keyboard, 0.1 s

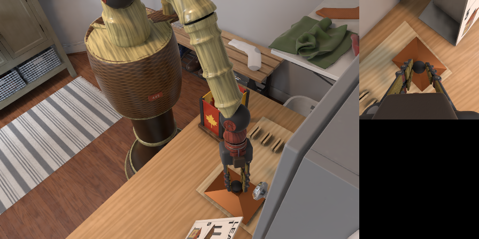R 99 868 404, 3 97 -26, -99 0 -12, 37. Camera 956, -8 78 62, 99 10 0

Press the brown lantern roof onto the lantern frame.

> x36
